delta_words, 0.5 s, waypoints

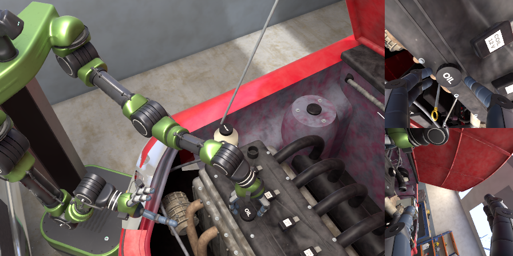R -151 907 452, 87 -37 -33, -34 -93 15, 126, tips 0 -75 146, 12 74 147, -12 74 147. L 106 1095 532, -1 99 -17, 96 -3 -26, 60, tips 0 38 145, 12 -39 147, -12 -39 147. Camera 1952, -5 77 63, 100 7 0

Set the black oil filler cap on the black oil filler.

R right 0 tipleft 1t500500500i500500500m500500500 L down 8 close 14t500493500i500506500m500507500
